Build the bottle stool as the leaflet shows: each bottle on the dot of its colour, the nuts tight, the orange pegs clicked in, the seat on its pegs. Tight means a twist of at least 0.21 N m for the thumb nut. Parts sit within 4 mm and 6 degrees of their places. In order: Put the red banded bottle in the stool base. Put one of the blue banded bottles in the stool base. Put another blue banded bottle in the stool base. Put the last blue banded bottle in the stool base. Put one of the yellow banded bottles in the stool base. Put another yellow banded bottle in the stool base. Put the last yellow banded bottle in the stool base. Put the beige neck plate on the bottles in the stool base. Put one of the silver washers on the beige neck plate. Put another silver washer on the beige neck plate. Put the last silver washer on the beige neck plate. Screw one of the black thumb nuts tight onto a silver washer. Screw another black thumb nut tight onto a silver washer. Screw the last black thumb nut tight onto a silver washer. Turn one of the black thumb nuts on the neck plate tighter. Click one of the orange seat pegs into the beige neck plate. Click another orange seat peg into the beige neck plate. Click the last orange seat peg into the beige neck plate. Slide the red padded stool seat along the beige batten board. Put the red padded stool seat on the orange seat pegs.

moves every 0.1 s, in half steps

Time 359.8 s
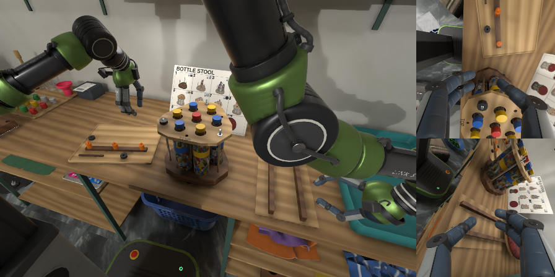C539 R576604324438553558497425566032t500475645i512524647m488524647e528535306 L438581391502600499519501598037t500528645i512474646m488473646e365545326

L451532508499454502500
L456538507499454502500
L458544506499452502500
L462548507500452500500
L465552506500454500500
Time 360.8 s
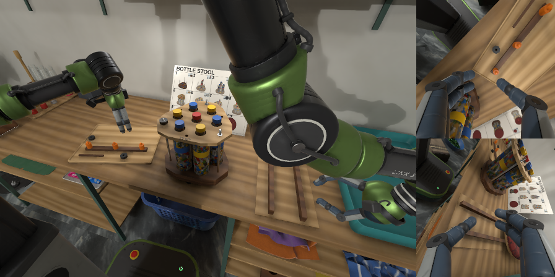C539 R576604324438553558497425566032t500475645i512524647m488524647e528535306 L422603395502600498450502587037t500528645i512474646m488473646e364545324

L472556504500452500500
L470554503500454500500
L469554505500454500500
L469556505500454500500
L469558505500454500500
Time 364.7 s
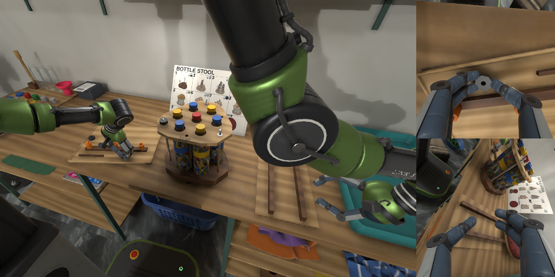C539 R576604324438553558497425566032t500475645i512524647m488524647e528535306 L409643397503600499405503530018t500516642i512481645m488482645e375546333

L496476499t500475488
L498464499t500475487i500525489
L498458499
L498458499
L499462497
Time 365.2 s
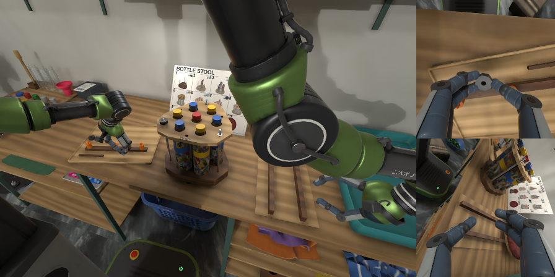C539 R576604324438553558497425566032t500475645i512524647m488524647e528535306 L409635397503600499405503530018t500517642i512481646m488482645e373546330

L499474497
hold
hold
hold
L508478502500502500500
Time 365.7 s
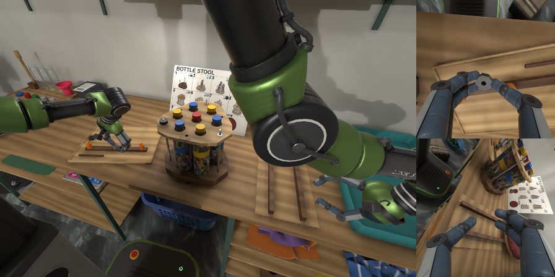C539 R576604324438553558497425566032t500475645i512524647m488524647e528535306 L409632396503600499405503530018t500517642i512481646m488482645e372546329

L519456506500504500500
L534426511500508500500
L546406512500510500500
L552390514500512500500
L554386515500514500500
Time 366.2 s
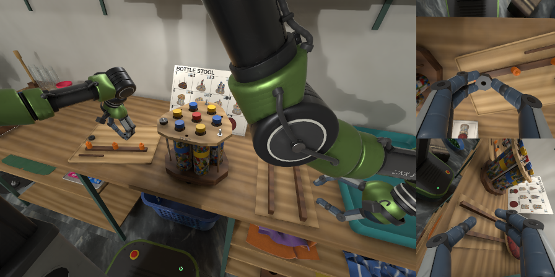C539 R576604324438553558497425566032t500475645i512524647m488524647e528535306 L418614399503600499407503537018t500517642i512481646m488482645e373546331

L555384513500520500500
L557384513500528500500
L558384516500534500500
L564388518500538500500
L573398521500538500500
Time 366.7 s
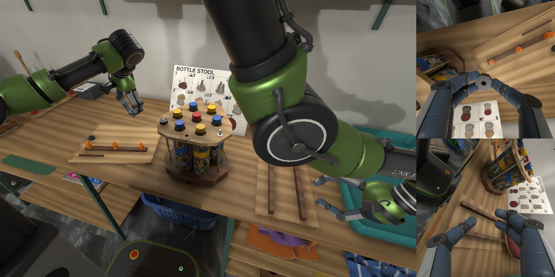C539 R576604324438553557497425566032t500475645i512524647m488524647e528535306 L431589403502600499418503557017t500517642i512481646m488482645e379546337

L587414523500534500500
L602436527500526500500
L615456529500518500500
L620476531
L622488531500502500500
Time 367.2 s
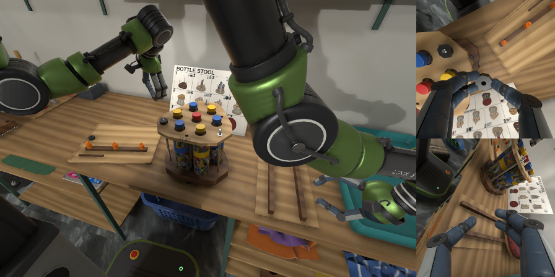C539 R576604324438553557497425566032t500475645i512524647m488524647e528535306 L455578409501600498428502569017t500517642i512481646m488482645e396543348

L622494533501498498500
L623496534501494498500
L624498532501492498500t500475488i500526488m500524489
L624498532501488498500
L620496531501492498500
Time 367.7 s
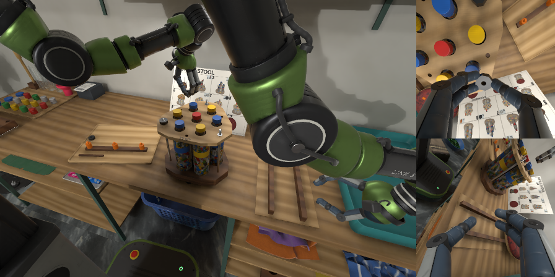C539 R576604324438553557497425566032t500475645i512524647m488524647e527536306 L483578417501600498424502565017t500517643i512482645m488482645e420532361

L613496529501498498500
L589498523501504498500
L564502516
L533502508501504498500
L512500502
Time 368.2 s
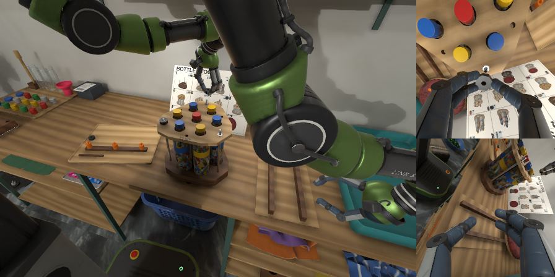C539 R576604324438553557497425566032t500475645i512524647m488524647e527536306 L500578421501600498425502566017t500517643i512482645m488483645e436516368

hold
hold
hold
hold
hold
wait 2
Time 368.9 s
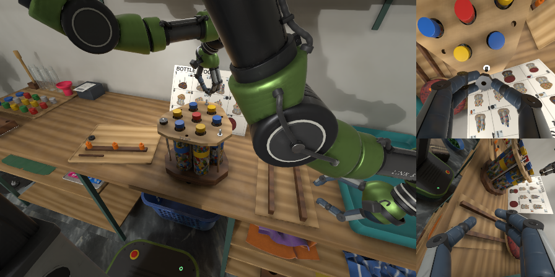C539 R576604324438553558497425566032t500475645i512524647m488524647e527536306 L500578421502600498425502567017t500517643i512482645m488483645e437516368

hold
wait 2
L491514495
L487528494
L485536493
L491530495
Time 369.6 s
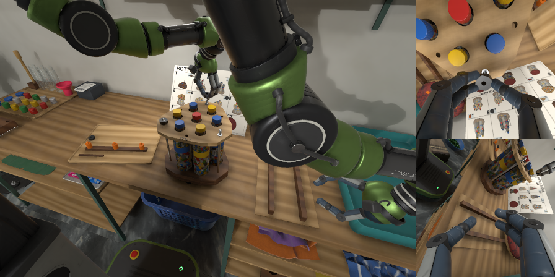C539 R576604324438553558497425566032t500475645i512524647m488524647e527536306 L499583421502600498425502567017t500517643i512482645m488483645e436517367

L493524496
L495518496
L497514497
L496516499
L496512499
